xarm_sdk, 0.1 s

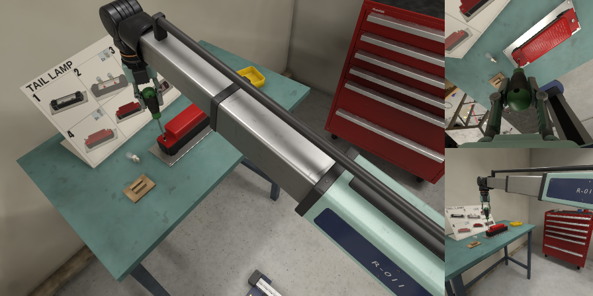R 857 -45 221, 0 0 -100, -55 -83 0, 32. Base. Camera 298 238 733, 46 -43 -78, -74 -67 -7
arm.set_servo_cartesian([857.0, -44.6, 220.8, -179.9, -0.1, -33.6])
arm.set_gripper_position(287)
base.move(0.0, 0.0, 0.0)

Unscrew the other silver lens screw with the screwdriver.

arm.set_servo_cartesian([858.0, -44.4, 218.8, -180.0, 0.1, -15.5])
arm.set_gripper_position(162)
base.move(-0.1, 0.0, 0.0)
